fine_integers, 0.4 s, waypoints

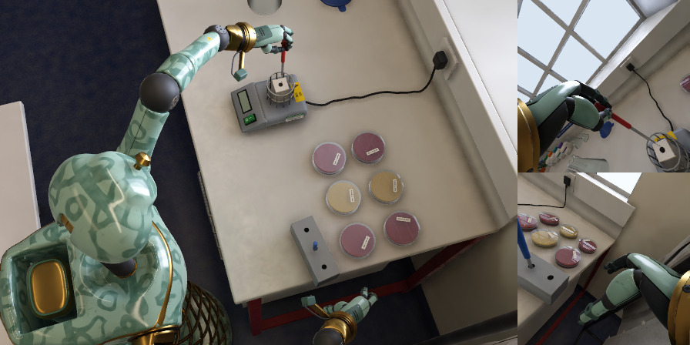R 478 -141 133, -3 34 -94, 99 13 1, 81, tips 13 -10 103, 18 89 104, 3 89 106. L 490 437 286, 36 10 -93, -92 -16 -37, 0, tips 16 -39 99, 19 -51 104, 3 -50 103. Camera 239 -284 1421, 10 35 -93, 96 -27 0
47832,-14131,13342,-18944,-21534,-3465,8060,1293,-1028,10334,1765,8868,10438,340,8947,10555,48985,43662,28552,-21645,17988,-3061,0,1584,-3946,9858,1875,-5055,10406,283,-5028,10267

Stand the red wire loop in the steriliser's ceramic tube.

47816,-14132,13358,-18941,-21525,-3482,8060,1311,-1041,10356,1755,8875,10472,348,8919,10544,48902,43658,25725,-21563,17969,-2916,0,1575,-4598,9534,1760,-4657,10200,329,-4666,10122
